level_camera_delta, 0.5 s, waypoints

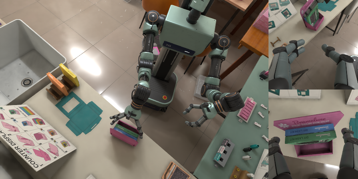R 66 914 220, -28 74 -61, -87 6 49, 126, tips 0 -93 134, 12 79 145, -12 102 130. L 384 821 268, -75 64 -18, -6 20 98, 43, tips 0 31 145, 12 -30 146, -12 -30 147. Base. Camera 1039, 11 89 45, 99 -12 0

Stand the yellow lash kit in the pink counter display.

R418457547500501500500t500499499i500500500m500500500 L500500500500500500499t500499500i500500500m500501499 B501500500
